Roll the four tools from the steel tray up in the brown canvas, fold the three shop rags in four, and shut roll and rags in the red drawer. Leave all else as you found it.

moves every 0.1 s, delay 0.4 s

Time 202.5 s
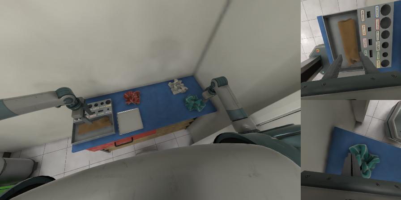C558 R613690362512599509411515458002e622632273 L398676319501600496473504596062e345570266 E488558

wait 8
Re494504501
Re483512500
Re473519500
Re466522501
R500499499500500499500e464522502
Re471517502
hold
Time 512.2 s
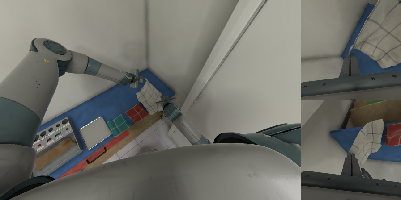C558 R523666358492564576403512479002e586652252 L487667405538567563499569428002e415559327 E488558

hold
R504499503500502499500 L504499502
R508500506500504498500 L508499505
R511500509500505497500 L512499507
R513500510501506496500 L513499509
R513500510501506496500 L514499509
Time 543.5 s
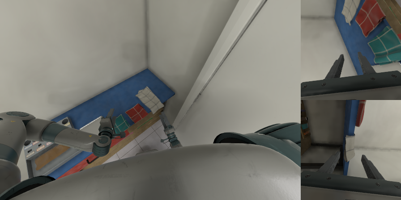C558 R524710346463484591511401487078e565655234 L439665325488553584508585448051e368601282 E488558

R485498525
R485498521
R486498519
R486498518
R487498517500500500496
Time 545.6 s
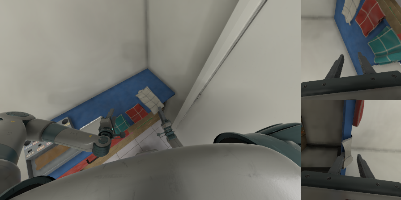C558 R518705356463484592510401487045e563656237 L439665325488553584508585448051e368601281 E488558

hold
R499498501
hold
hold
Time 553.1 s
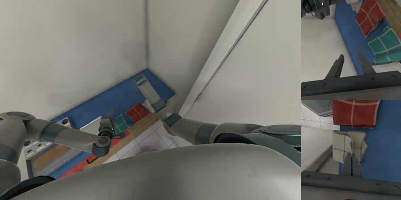C558 R504695371528596506440512579003e534641297 L439665325488553584508585448051e368602281 E488558

R497508503493500495500
R498504501
hold
hold
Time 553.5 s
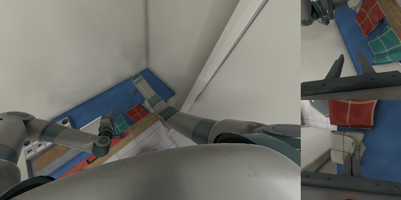C558 R502700373535593496441525577003e528635304 L439665325488553584508585448051e368601281 E488558

hold
hold
R499499502502500502510
R498499503503500503520
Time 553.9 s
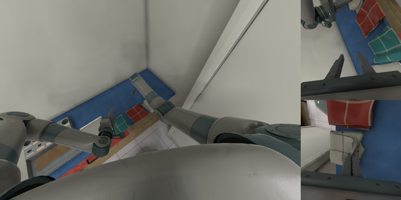C558 R501702374539592492442531576003e523630309 L439665324488553584508585448051e368602281 E488558

R497498505504500504500
R497498505505500504511
R496497506505500504500
R496498505505500503500
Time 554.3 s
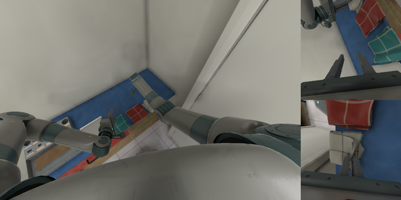C558 R501702374538592493442530576022e523630309 L439665324488553584508585448051e368602281 E488558

R497498504504500502500
hold
hold
R501496500501500501500
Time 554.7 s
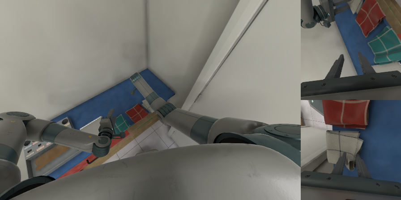C558 R499701376534594497441524577034e525631308 L439664324488553584508585448051e368602281 E488558

R500487500504500504500
R500477501508500506503
R499468501511500508500
R499465500512500509500e519517482
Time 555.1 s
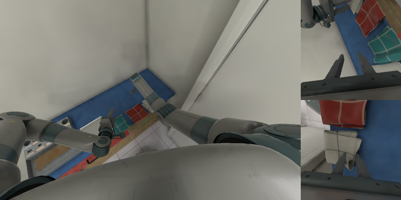C558 R499701377533594500441521578034e525632307 L439665324488553584508585448051e368601281 E488558

R500468499513500510500
R503474497514500511500
R504478495515500512500
R505480494515500512503
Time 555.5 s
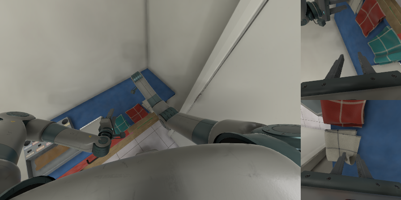C558 R498694378527596508440511579037e528636303 L439665324488553584508585448051e368602281 E488558

R505480494515500512500
R504481494515500511500
R504486496511500508500
R503491497
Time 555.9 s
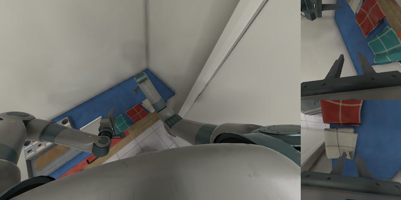C558 R498686377515596522440492579038e535642296 L439665324488553584508585448051e368602281 E488558

hold
hold
hold
hold
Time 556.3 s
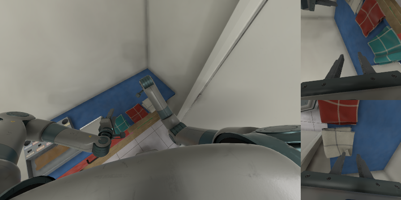C558 R499681376505593536441474577040e541648286 L439665325488553584508585448051e368601281 E488558

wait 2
R506501493505500504500 L501499499
R512503486510500508503
R518504479514500511500
R520503476516500513503
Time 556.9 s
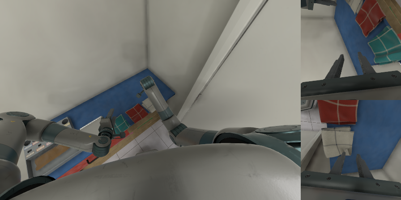C558 R499681376504593537442472576040e542648285 L439665325488553584508585448051e368601281 E488558

R521502475516500513500
R520503476517500513500e546511439
R520503476517499513500e547506439
R520503476517499514500
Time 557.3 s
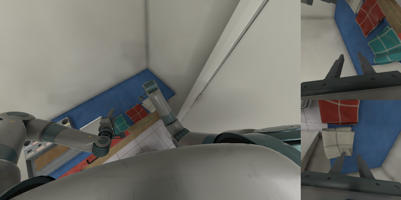C558 R502682372499590544444463574043e547652277 L439665324488553584508585448051e368601281 E488558

R519506478516499513500
R518510480516500513503
R516513481516500513500
R516515482516500513500
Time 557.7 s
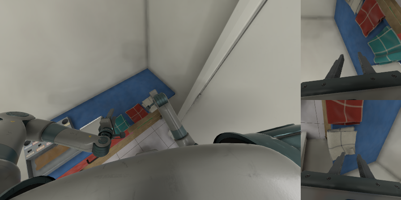C558 R508683366487580559450444566044e560656258 L439665325488553584508585448051e368601281 E488558

R516515482516499512500
R516514482516499512500
R516515482516499512500
R516514482516499512503
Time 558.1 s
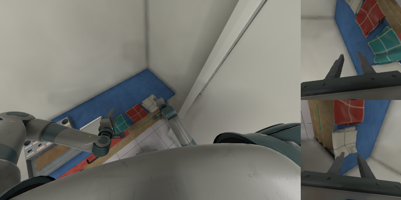C558 R513686360476566571459427554047e572655240 L439665325488553584508585448051e368601281 E488558

R516514481515500512500
R516514482515500512500
R510515487515499513500
R506515494516498513500
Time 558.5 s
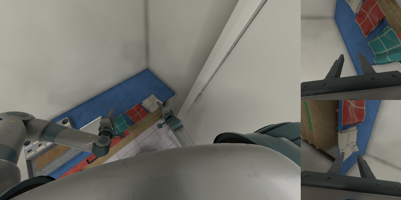C558 R518691354468550580469414541047e580652225 L439665325488553584508585448051e368601281 E488558

R501515499516498512500
R499514502516498512500
R498514502516498512500
R498513501515498512500
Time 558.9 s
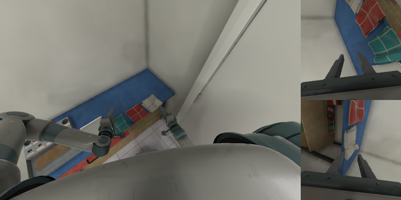C558 R522696349462532587480406526050e582649217 L439665325488553584508585448051e368601282 E488558

R499509501511499509500
R500505500
hold
hold
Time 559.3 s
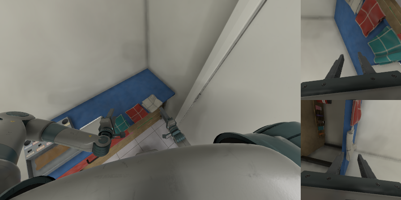C558 R522701350457512590493401509050e579651221 L439665325488553584508585448051e368601282 E488558

hold
hold
hold
R499499501
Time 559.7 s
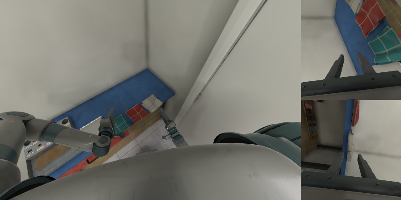C558 R522703350456500590500400500050e576652226 L439665325488553584508585448051e368601281 E488558

R498499503e495501502
R496499505
R496499506
R495499506
R496499505500500500497
R496500505
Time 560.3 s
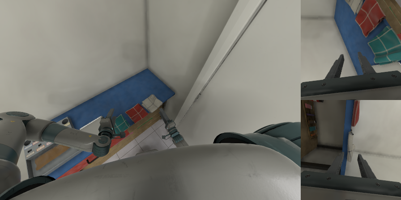C558 R521703350456500590500400500050e575652226 L439665325488553584508585448051e368601282 E488558

R496500505
R495499506
R495499506
R495499506
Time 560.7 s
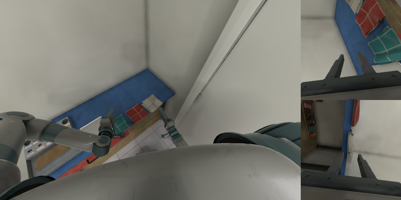C558 R520703352456500590500400500047e574653227 L439665325488553584508585448051e368601281 E488558

R496500506
R496499506
R496499506
R495499506
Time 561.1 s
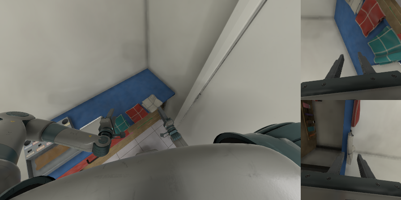C558 R518703354456500590500400500047e573654229 L439665325488553584508585448051e368601281 E488558

R495499506
R495499505
R496499505
hold
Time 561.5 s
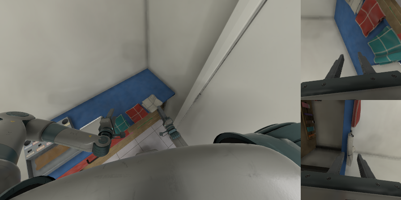C558 R517703356456500590500400500047e571654231 L439665325488553584508585448051e368601281 E488558

hold
hold
hold
R500500500500499499490
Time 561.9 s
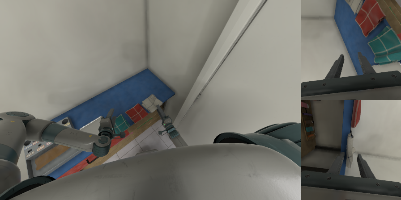C558 R515703358456500590500400500047e570654233 L439665325488553584508585448051e368601281 E488558

R500502500500499499480
hold
R501503499500500500491
R501503499
R501503499500500500491
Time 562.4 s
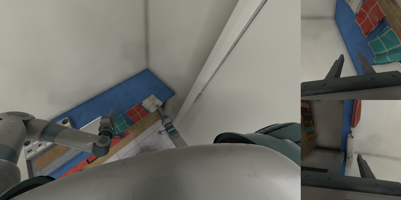C558 R515703359456500590500400500037e570655233 L439665325488553584508585448051e368601281 E488558

R501503500
R501503500500500500494
R501503500500500500494
R501503499
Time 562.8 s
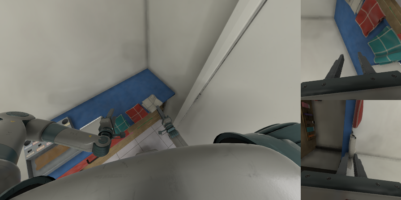C558 R515704359455500589500400500018e570655234 L439665325488553584508585448051e368601281 E488558

hold
hold
hold
hold
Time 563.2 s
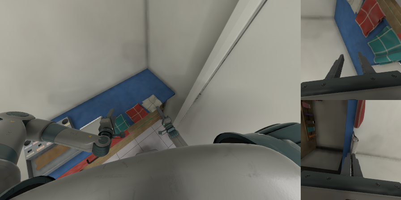C558 R515705359455500589499400500004e570655235 L439665325488553584508585448051e368601281 E488558

hold
R500490500498500498500
R500482499495500497500
R500474499493501496500
R500471499493501495500
R499470500492500494500
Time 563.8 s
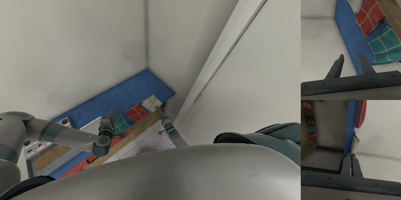C558 R515706359455500589499400500004e570655235 L439665325488553584508585448051e368601281 E488558

R498470502492500494500
R497470504492500494500
R496471505492500494500
R496471505492500493500
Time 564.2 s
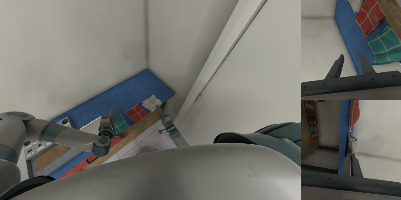C558 R515700359456507589496400506004e573654230 L439665325488553584508585448051e368601281 E488558

R496471504491500493500
R496470504491500493500e513500512
R496470504491500494500
R497469504491500493500
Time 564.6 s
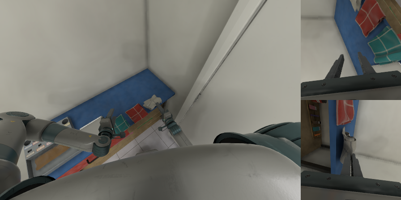C558 R514691360457518588489402515004e577652227 L439665325488553584508585448051e368601281 E488558

R497468504491500493500
R498467503491500493500
R498467502491500493500
R498467502491499493500
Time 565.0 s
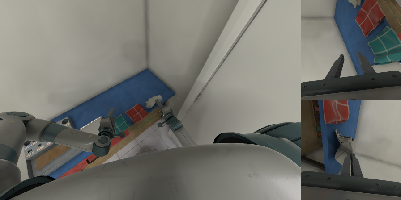C558 R513683362459529586482404523004e581652230 L439665325488553584508585448051e368601281 E488558

R498467502490499493500e499503536
R498467503490500493500e496503540
R498468502491500493500
R499476501493500495500
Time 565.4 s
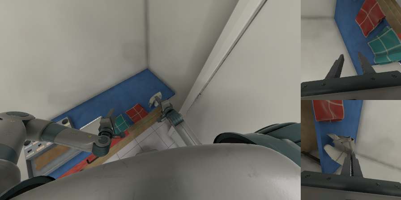C558 R512672363462541583475409534004e583653236 L439665325488553584508585448051e368601281 E488558

hold
hold
hold
hold
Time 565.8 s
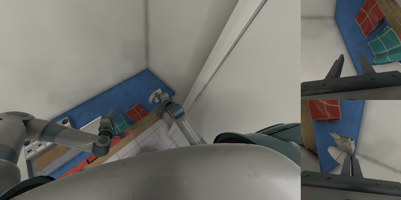C558 R511663364465553578468415543004e582654247 L439664325488553584508585448051e368601281 E488558

hold
hold
hold
hold
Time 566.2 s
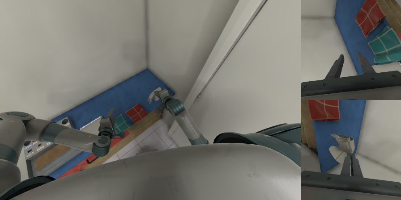C558 R511659364466556575466418546004e581654251 L439664325488553584508585448051e368601281 E488558

hold
hold
B499500501
B494500508
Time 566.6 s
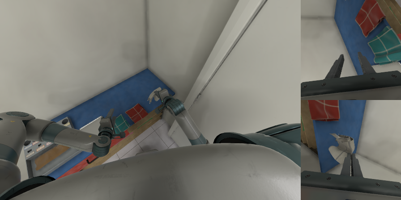C558 R511659364466556575466418546004e581654251 L439665325488553584508585448051e368601281 E488558

B484500522
B472500538
B461499552
B452499562
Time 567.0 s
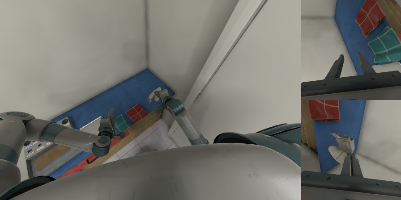C558 R511659364466556575466418546004e581654251 L439665325488553584508585448051e368601281 E488558

B447499569
B446498572
B447497571
B451498566
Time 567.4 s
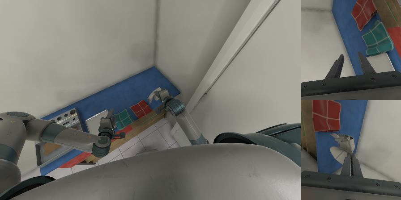C559 R511659363466556575466418546004e582654249 L439665324488553584508585447051e368601279 E488558

B458499557
B467499545
B478500531
B489500515
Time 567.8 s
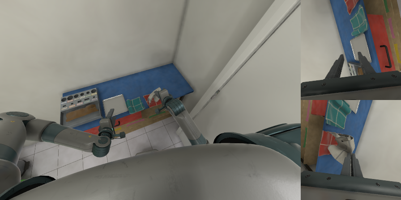C558 R511659365466556576466418546004e582654252 L439665325488553584508585448051e369601282 E488558

hold
hold
R501500500
hold
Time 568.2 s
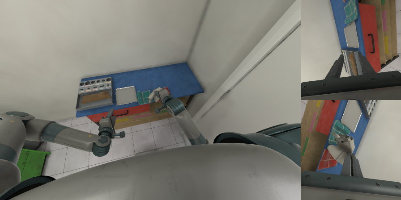C558 R511659366466556576466418546004e581654253 L439664326488553584508585448051e368601283 E488558

hold
hold
hold
hold
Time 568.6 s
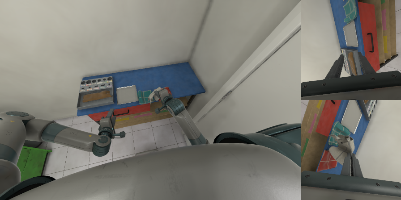C558 R511660364466556575466418546004e581654251 L439665325488553584508585448051e368601281 E488558

hold
hold
hold
hold
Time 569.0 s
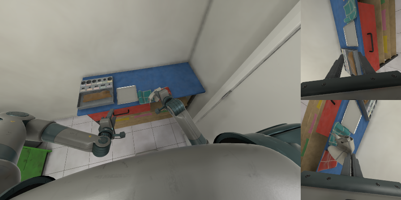C558 R511659364466556576466418546004e581654251 L439664325488553584508585448051e368601282 E488558

hold
hold
hold
hold
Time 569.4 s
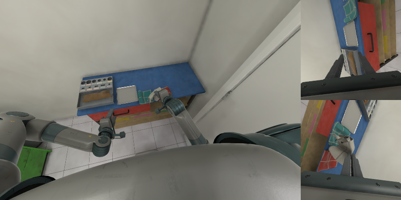C558 R511659364466556575466418546004e581654251 L439664325488553584508585448051e368601281 E488558

hold
hold
hold
hold
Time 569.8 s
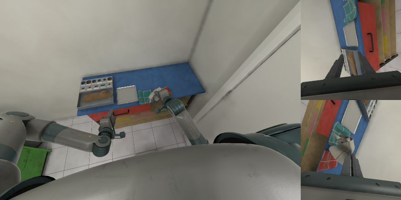C558 R511659364466556575466418546004e581654251 L439665325488553584508585448051e368601281 E488558

hold
hold
hold
hold
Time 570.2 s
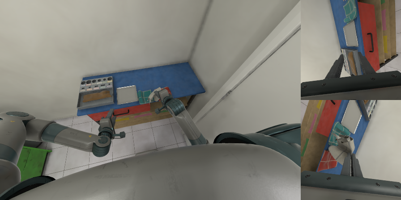C558 R511659364466556575466418546004e581654251 L439665325488553584508585448051e368601281 E488558

hold
hold
hold
hold
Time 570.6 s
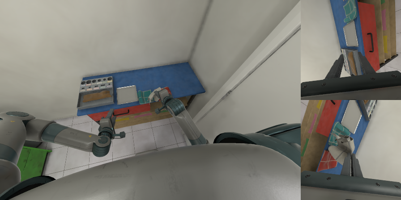C558 R511659364466556575466418546004e581654251 L439665325488553584508585448051e368601281 E488558

hold
L500516505498499500497
L499534510496499499494
L498548514495498499500
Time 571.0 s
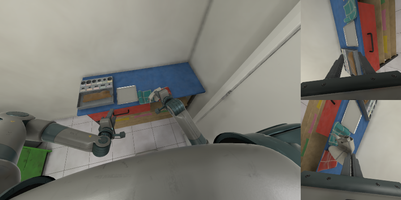C558 R511659364466556575466418546004e581654251 L439665325488553584508585448051e368601281 E488558

L497554515494498499500
L497556516493498499500
L497557516493498499496
L497556516493498499500
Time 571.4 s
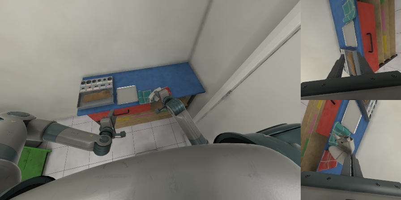C558 R511659364466556576466418546004e581654251 L439668326488554583508584447045e368602282 E488558

L497557516493498499497
L498556516493499499500
L497556516493499499500
L498556516493498499500
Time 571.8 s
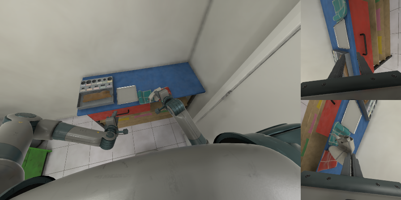C558 R511659364466556575466418546004e581654251 L438685332487559579510581442041e372606282 E488558

L497553515494498499500
L499539511
L499522505497499499497
L500508502498500499497
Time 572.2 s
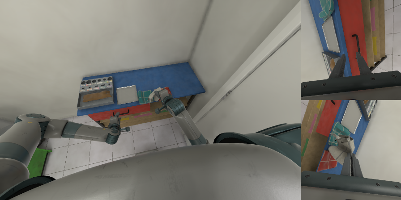C558 R511659364466556575466418546004e581654251 L437703337486565575512576436038e377611283 E488558

L500502500499500500497
hold
hold
L500499499
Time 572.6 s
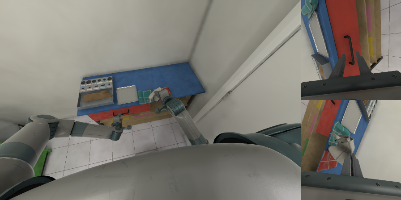C558 R511659364466556575466418546004e581654251 L436717341485569571514573433038e383615284 E488558

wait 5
L499499500
hold
hold
L500499499
